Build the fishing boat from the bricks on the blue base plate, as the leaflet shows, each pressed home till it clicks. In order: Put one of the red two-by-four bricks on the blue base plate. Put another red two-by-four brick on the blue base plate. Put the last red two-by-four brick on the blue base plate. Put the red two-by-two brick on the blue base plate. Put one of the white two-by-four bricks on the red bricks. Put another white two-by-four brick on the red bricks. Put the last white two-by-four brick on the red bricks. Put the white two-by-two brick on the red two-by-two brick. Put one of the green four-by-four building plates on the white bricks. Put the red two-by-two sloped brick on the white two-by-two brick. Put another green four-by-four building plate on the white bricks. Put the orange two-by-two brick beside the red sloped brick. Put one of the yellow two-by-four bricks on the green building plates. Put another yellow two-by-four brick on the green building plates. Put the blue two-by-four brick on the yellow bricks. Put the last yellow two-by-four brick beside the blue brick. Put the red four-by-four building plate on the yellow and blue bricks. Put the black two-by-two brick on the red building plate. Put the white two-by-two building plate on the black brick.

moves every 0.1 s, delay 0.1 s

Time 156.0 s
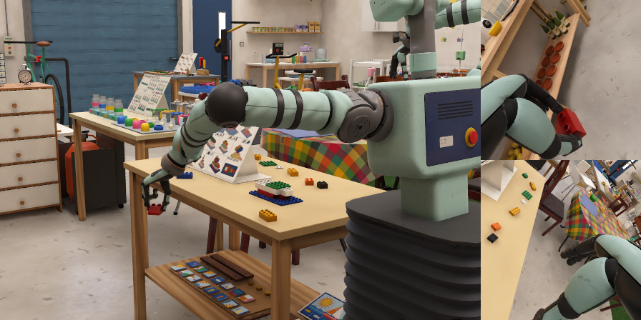C512 R629534726500600500482500598080t513490603i518589604m503590605e701484669 L445612617500600500599500484016t511481604i512443605m505462553e496536551

B499461513
B498456515
B498451517
B498447519
Lt502481495 B499443521
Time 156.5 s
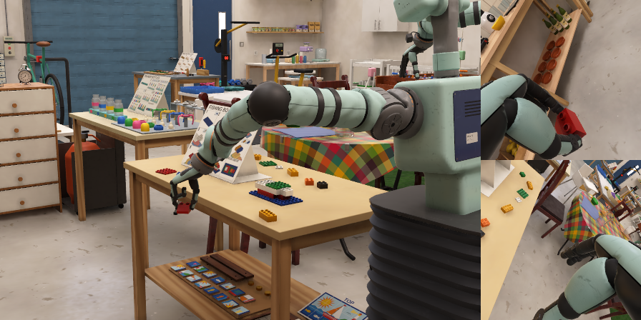C512 R643534741500600500476500597080t513490603i518589604m503590605e716483686 L466612620500600500599500490016t511481604i512443605m505462553e517536557

B499439522
B498436522
B498434523
B498431524
B498430525
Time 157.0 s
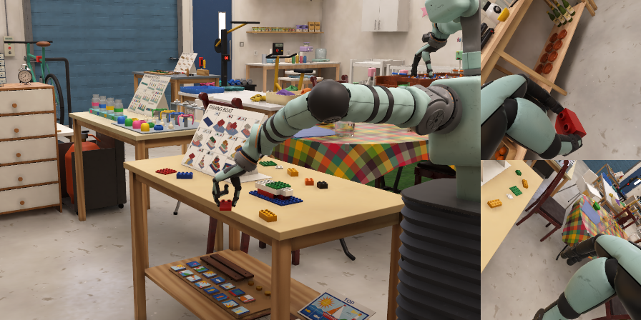C512 R660534763500600500468500595080t513490603i518589604m503590605e736483713 L494612627500600500600500498016t512481604i512443605m505462553e550536568

B498429526
B498428526
B499428525
B499428525
B498430525
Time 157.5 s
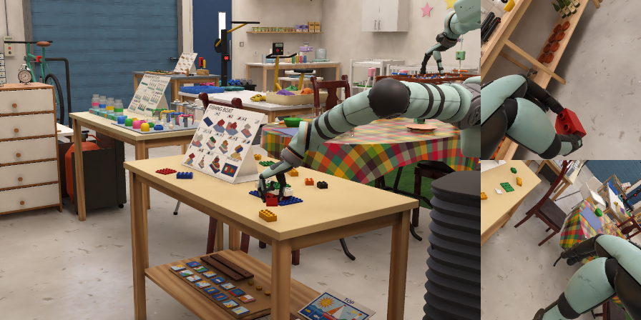C512 R677534789500600500459500591080t513490603i518589604m503590605e757483747 L525611638500600500600500508016t512481604i512443605m505462553e586536584

Lt503481495 B498431524
B498434523
B498436523
B499440522
B499443520
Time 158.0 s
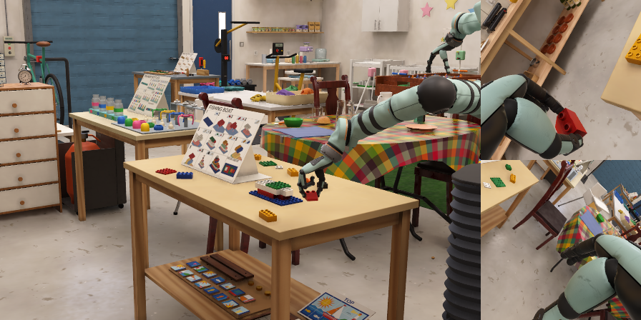C512 R689534813500600500451500587080t513490603i518589604m503590605e774483781 L550611649500600500599500517016t513481604i512443605m505462553e619536603

B498447519
B498452517
B499456515
B499462514
B499467512
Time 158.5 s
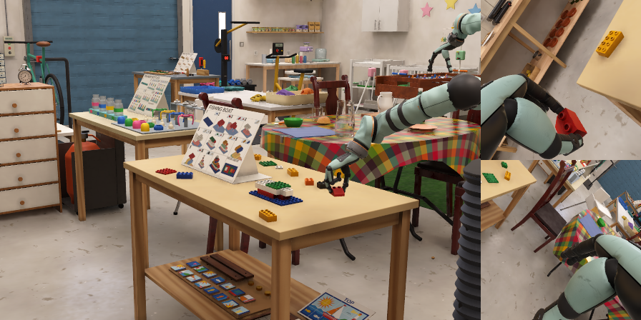C512 R699534835500600500445500583080t513490603i518589604m503590605e785483807 L572611661500600500597500524016t513481604i512443605m505462553e643536619

B499473509
B499479507
B499485505
B500491503
hold
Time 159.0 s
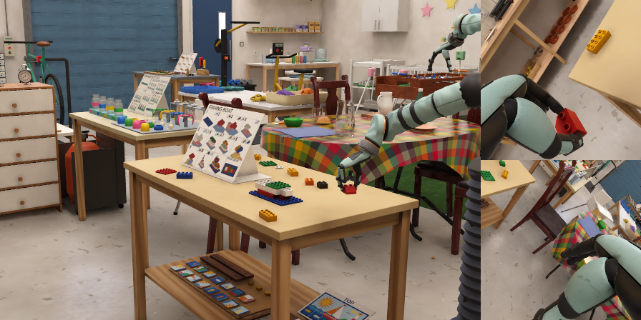C512 R702534844500600500442500582080t513490603i518589604m503590605e790483820 L581611667500600500596500527016t513481604i512443605m505462553e654536627

hold
hold
hold
hold
hold
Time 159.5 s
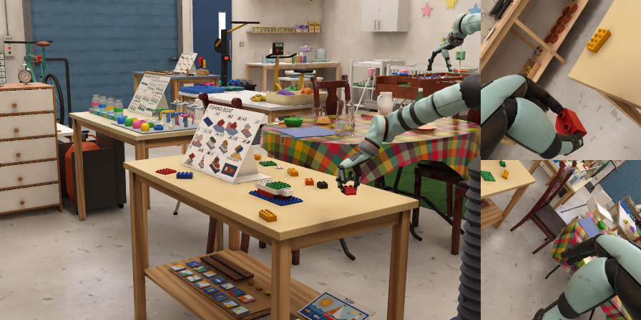C512 R701534844500600500442500582080t513490603i518589604m503590605e790483821 L580612666500600500596500527016t513481604i512443605m505462553e654536628

hold
hold
hold
hold
B503497501
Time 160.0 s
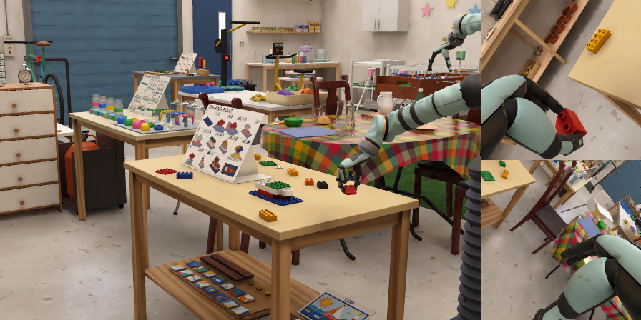C512 R701534844500600500442500582080t513490603i518589604m503590605e790483821 L581612667500600500596500527016t513481604i512443605m505462553e654536628

B507492503
B512488504
B516484506
B520479508
B525475509
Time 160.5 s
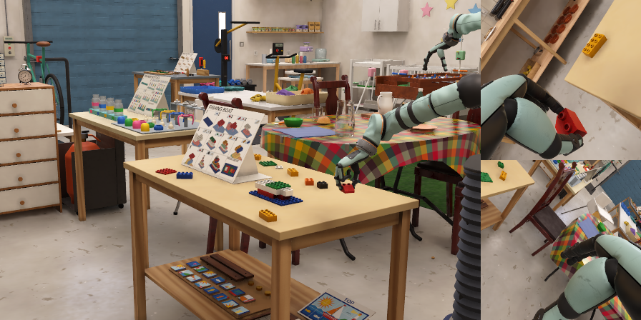C512 R698533849500600500441500581080t513490603i518589604m503590605e787483829 L580611671500600500596500528016t513481604i512443605m505462553e654536633

B529472510
B532468512
B535464513
B539461514
B542459515
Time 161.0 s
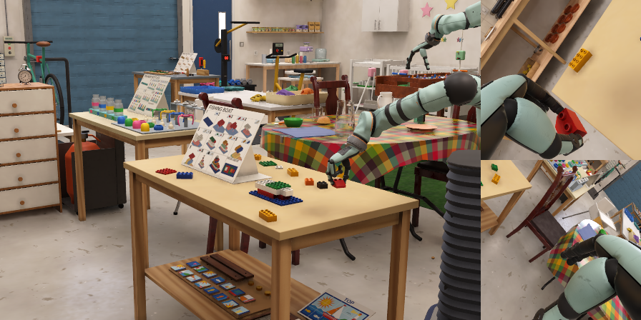C512 R685533872500600500437500578080t513490603i518589604m503590605e776483853 L576612689500600500595500533016t513481604i512443605m505462553e651536652

B544456516
B546454517
B548452517
B549451518
B550450519
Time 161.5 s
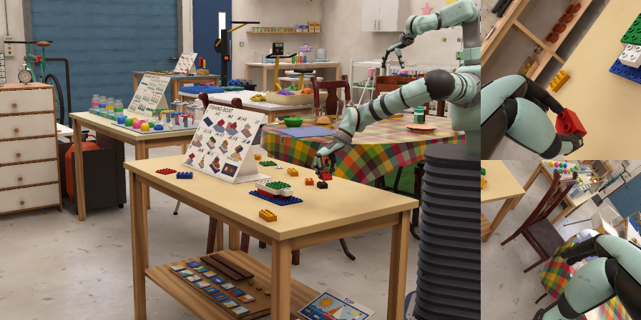C512 R668534900500600500433500574080t513490603i518589604m503590605e759483888 L569612710500600500593500538016t513481604i512443605m505462553e646536680

B551449518
B551450518
B551450519
B550450518
B549451518
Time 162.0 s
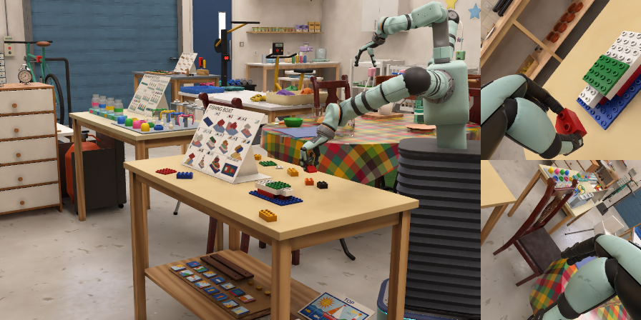C512 R642534935500600500427500569080t513490603i518589604m503590605e736483927 L559611738500600500589500545016t513481604i512443605m505462553e639536711

B547453517
B545455516
B544457516
B541460515
B537463514
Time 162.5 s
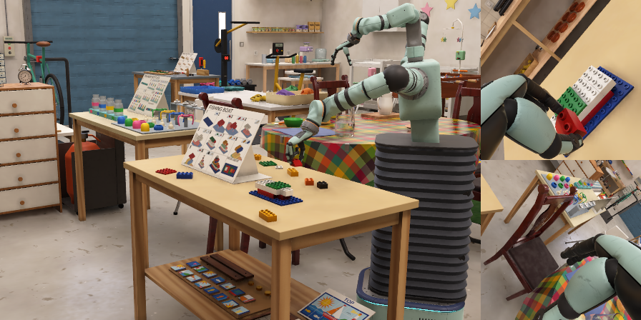C512 R622534961500600500423500564080t513490603i518589604m503590605e713483961 L549611759500600500586500550016t513481604i512443605m505462553e630536739

B534465513
B531468511
B528473510
B523477508
B519481507
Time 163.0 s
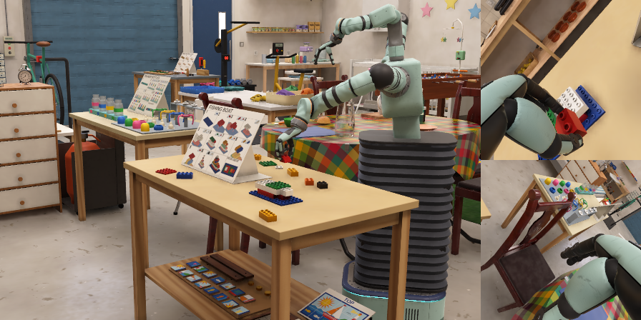C512 R602534981500600500420500560080t513490603i518589604m503590605e695483984 L540611776500600500584500555016t513481604i512443605m505462553e623535759

B515485506
B510490504
B505494502
hold
hold
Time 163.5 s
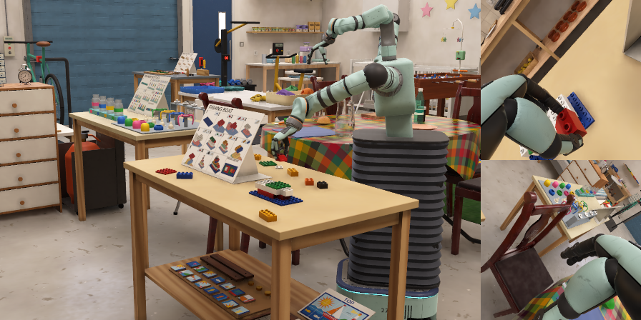C512 R596534987500600500419500559080t513490603i518589604m503590605e688483993 L537611781500600500583500556016t513481604i512443605m505462553e620535767

hold
hold
hold
hold
hold
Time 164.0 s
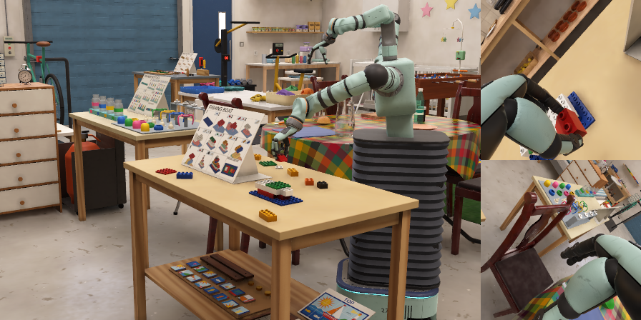C512 R596534986500600500419500559080t513490603i518589604m503590605e687483993 L538612780500600500583500556016t513481604i512443605m505462553e620536767

hold
hold
hold
L501501488
L501504474
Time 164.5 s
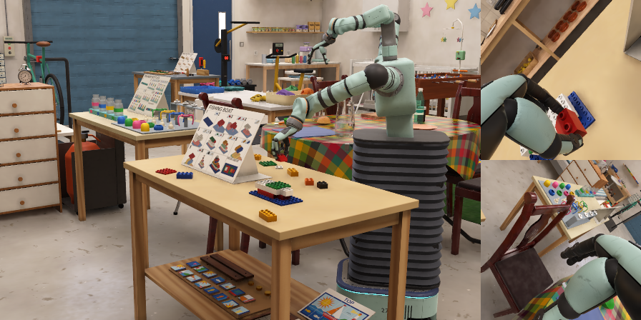C512 R596534987500600500419500559080t513490603i518589604m503590605e687483993 L538612780500600500583500556016t513481604i512443605m505462553e620536767

L502505462
L503506454
L504507451
L504507450
L505506450499499501500
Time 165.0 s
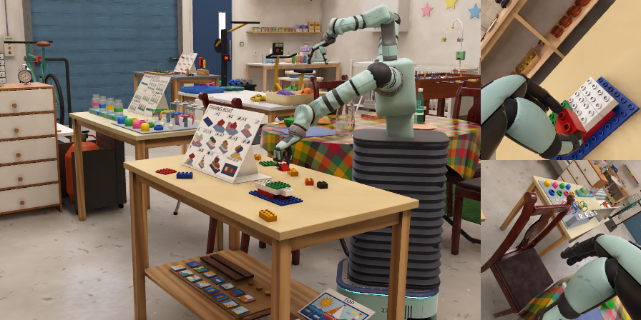C512 R596534986500600500419500559080t513490603i518589604m503590605e687483993 L539616756500600501583499556016t513481604i512443605m505462553e622534766

L505506452
L504506460
L503506470
L502503485
L501499496
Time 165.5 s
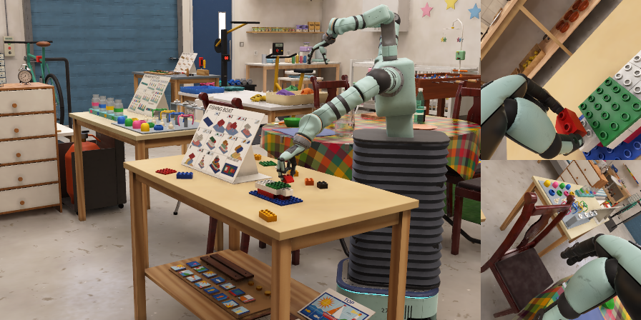C512 R596534986500600500419500559080t513490603i518589604m503590605e687483993 L540620735500600500583500556016t513481604i512443605m505462553e622540765

hold
hold
hold
L501503502
L500508503501500500500
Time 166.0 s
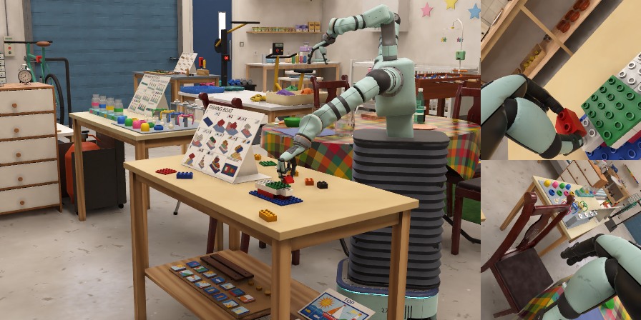C512 R596534987500600500419500559080t513490603i518589604m503590605e687483993 L540621734500600500583500556016t513481604i512443605m505462553e622541765

L499510503
L499508502
L501504502
hold
hold
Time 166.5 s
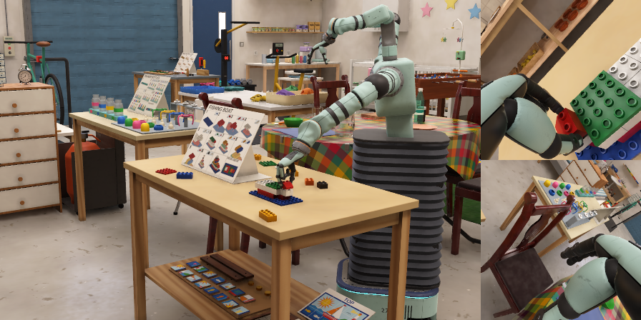C512 R596534986500600500419500559080t513490603i518589604m503590605e687483993 L540626735500600501583500557016t513481604i512443605m505462553e621544766

hold
L500497500
hold
L500499500499500501500
hold
L501500501
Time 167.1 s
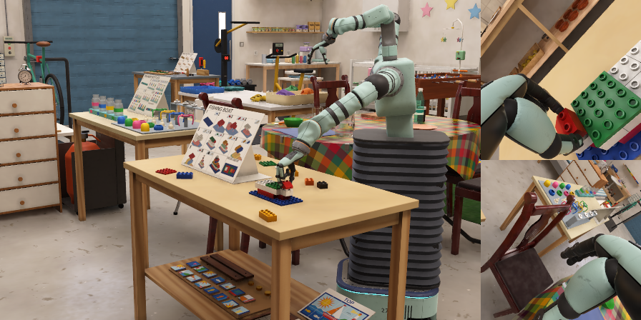C512 R596534986500600500419500559080t513490603i518589604m503590605e687483993 L539626735499600500583501556016t513481604i512443605m505462553e620545766

L501501501
hold
hold
hold
L501497501
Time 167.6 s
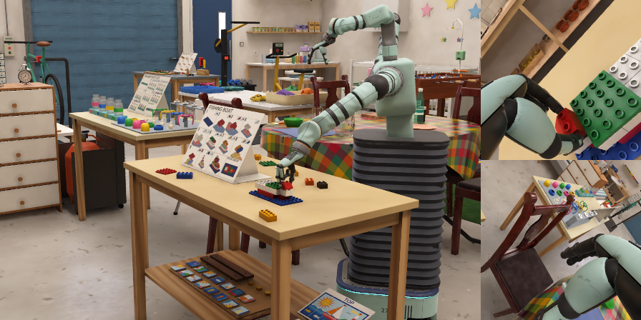C512 R596534987500600500419500559080t513490603i518589604m503590605e687483993 L539626735499600500583501556016t513481604i512443605m505462553e620545766

L501496501
L501496501
hold
L502498501
L502499501
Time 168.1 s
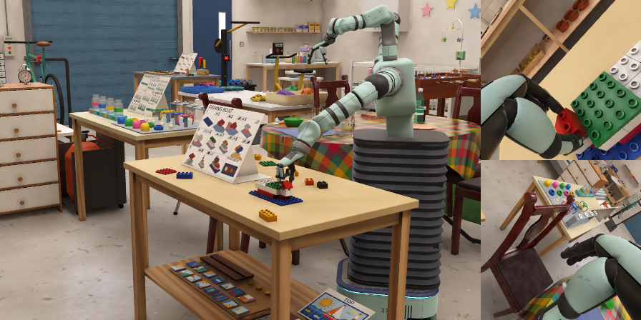C512 R596534986500600500419500559080t513490603i518589604m503590605e687483993 L539625735499600500583501556016t513481604i512443605m505462553e621544766

L501500501
L501501501
hold
Lt500481495
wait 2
L501501500t502472490i505528489
